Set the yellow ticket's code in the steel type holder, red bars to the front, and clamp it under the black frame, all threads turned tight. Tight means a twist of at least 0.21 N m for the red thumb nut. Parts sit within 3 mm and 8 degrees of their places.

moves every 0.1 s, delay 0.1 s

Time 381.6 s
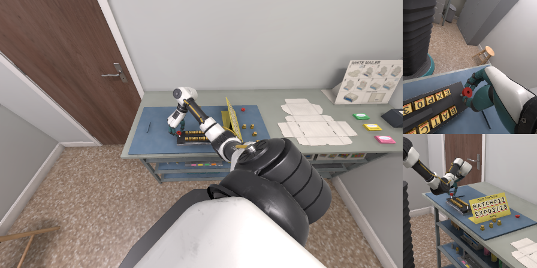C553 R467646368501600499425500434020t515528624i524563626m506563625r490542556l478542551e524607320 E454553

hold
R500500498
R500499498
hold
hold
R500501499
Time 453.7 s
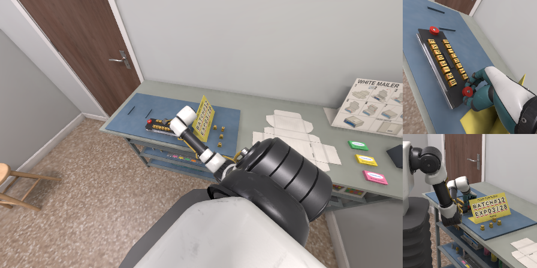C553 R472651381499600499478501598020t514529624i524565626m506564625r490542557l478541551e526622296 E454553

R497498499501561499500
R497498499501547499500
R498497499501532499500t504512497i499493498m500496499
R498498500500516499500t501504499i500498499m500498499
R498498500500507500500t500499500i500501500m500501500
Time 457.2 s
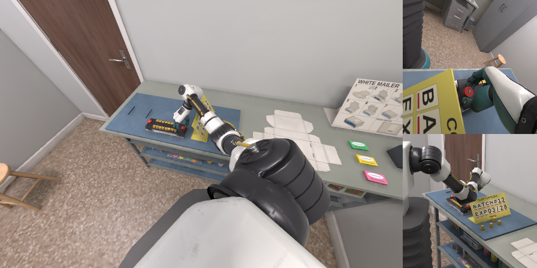C553 R472651381500600500424500436024t515527624i524566626m506566625r490540566l478539559e522602326 E454553

R501497498500483500500t500500499i499499499m500495500
R501497498500494499500t500506499i499495499m500499500
R501498498500506499500t500511497i499493498m500497498r500500498l501500498
R501498499500516499500t500512497m500497498r500500497
R501498499500532500500m500496498l501501497
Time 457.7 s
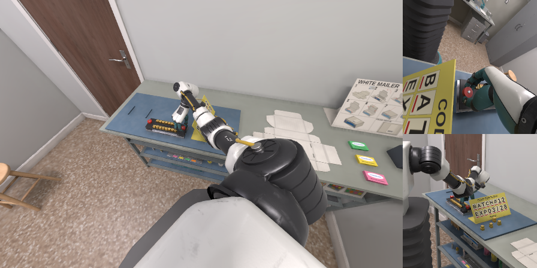C553 R472651381500600500435500424021t515528624i524564626m506564625r490540565l479539558e513597329 E454553

R501498499500546500500t502511497r500500497
R500498498500555500500t502511497i498492498m499494498r500500497l501501498
R500498498500557500500t503513497l500500498
R500498498501558501500i498491497m500493497r500500497l500500498
R499498498501557501500t503514496m500493497l500500498
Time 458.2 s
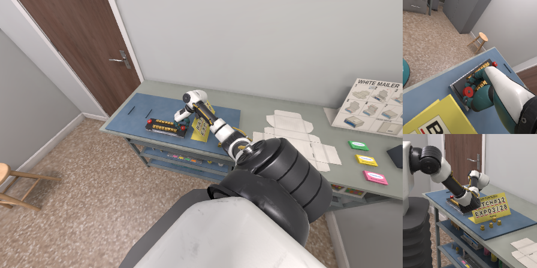C553 R472651381501600499402501483020t514529624i524564626m506564625r490540561l479540555e534607320 E454553

R499498498501556500500r500501497l500501498
R499498498500557500500l500501498
R499498499500558500500
R499498499501558500500t504514496r499501498l500501498
R499498499501559499500
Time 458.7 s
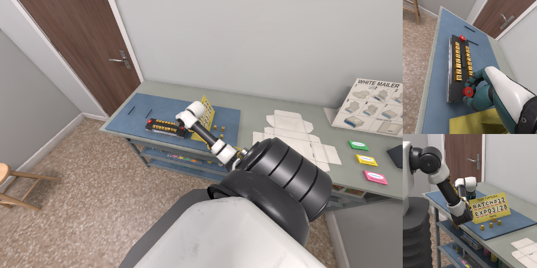C553 R472651381499600499434501576020t514529624i524563625m506564625r490541557l478541552e538618303 E454553

R499498499501559499500
R499498499500560499500
R499498499500561499500
R499498499500556499500
R499498499501543498500
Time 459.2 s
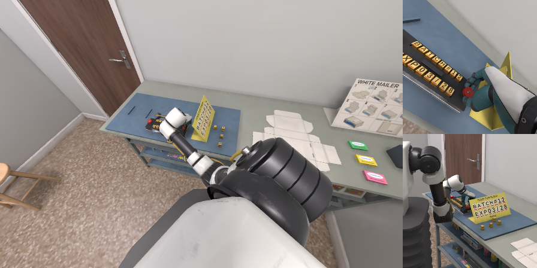C553 R472651381499600499525501597020t515529624i524563625m506564625r490542556l478542551e514622293 E454553

R499497499501527499500t502509498i499495499m500496499r500501500
R499497499500513499500t500502500i500499500m500499500r500501500
Rt500498500i500502500m500502500r500499500
Rt501497500i500504500m500503500r500499500
hold
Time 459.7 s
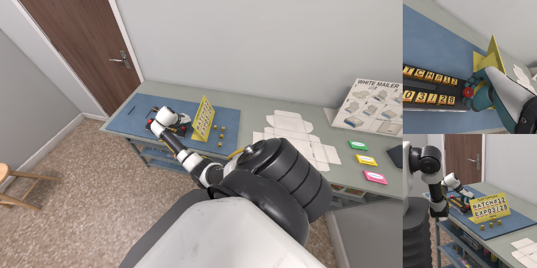C553 R472651381500600500556500583023t514527624i525565626m506565625r490542556l478542551e504618296 E454553

Ri500502500
Ri500501500r500500503l500499501
Rm500501500r500499503l501498505
Ri499501500r500499507l500498504
Rl500500504
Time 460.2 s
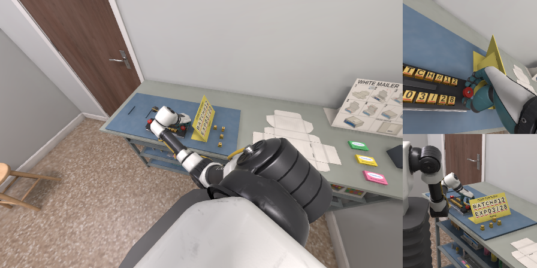C553 R472651381500600500556500583027t515525624i524568626m506568625r490541559l478540553e504618296 E454553

Rl500499504
Rr500500502l501499504
Rr500500502
Rr500500502
R500499499500494500500r500500502l500500501
R500499499500485500500
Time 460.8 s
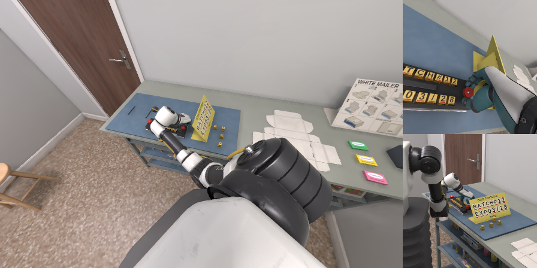C553 R472651381500600500556500583028t515525624i524568626m506568625r490540565l479539559e504618296 E454553

R501499498500468500500
R501498498500452501500
R501498498500440501500
R501497499501436501500
R500498499501438501500
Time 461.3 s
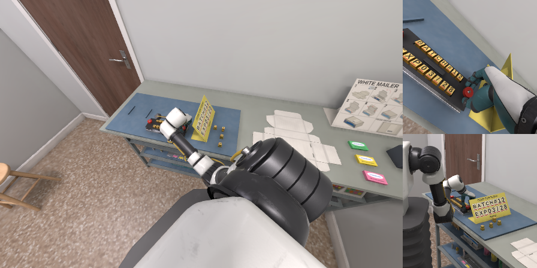C553 R472652381500600499512501599028t515525624i523568626m506568625r490540566l478539560e518622294 E454553

R499498499501440501500
R499498499500441501500
R499497499500441500500
R499497499500442501500
R499497499500443501500
